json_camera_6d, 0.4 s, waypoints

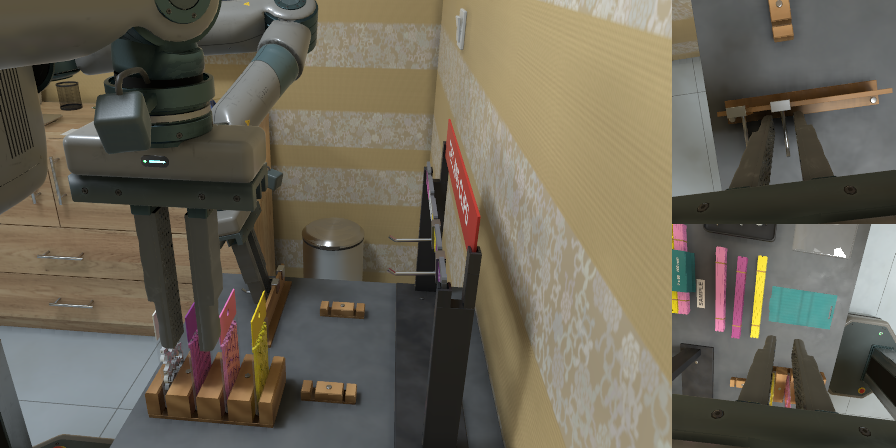R -118 86 457, -1 90 43, -99 -6 9, 20. L -127 114 962, 25 89 39, -10 42 -90, 24. Base. Camera 540, 1 -91 -42
{"right": {"position": [-0.118, 0.086, 0.457], "rotation": [-0.108, 0.423, -0.899, -0.994, -0.055, 0.093], "gripper": 0.020}, "left": {"position": [-0.127, 0.114, 0.962], "rotation": [0.964, -0.185, -0.192, -0.099, 0.422, -0.901], "gripper": 0.024}, "base": [0.000, 0.000, 0.000]}

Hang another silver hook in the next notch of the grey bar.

{"right": {"position": [-0.118, 0.085, 0.457], "rotation": [-0.108, 0.424, -0.899, -0.994, -0.055, 0.093], "gripper": 0.020}, "left": {"position": [-0.127, 0.114, 0.962], "rotation": [0.964, -0.184, -0.192, -0.099, 0.423, -0.901], "gripper": 0.000}, "base": [0.000, 0.000, 0.000]}
